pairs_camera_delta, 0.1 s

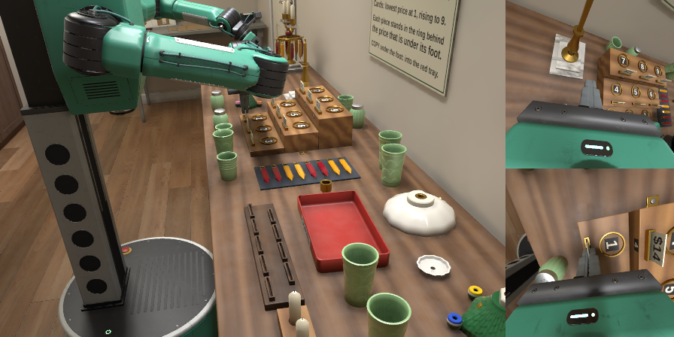R -28 -208 1491, 4 80 60, 99 -12 8, 1. L 64 -407 1595, 74 66 15, 3 19 -98, 0. Base. Camera 1313, -6 -89 -46

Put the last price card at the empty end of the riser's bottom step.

R: position x=+0 y=+1 z=-1 grip=-1 | L: grip=+1 | base forward=+0 left=+0 turn_left=+0.0
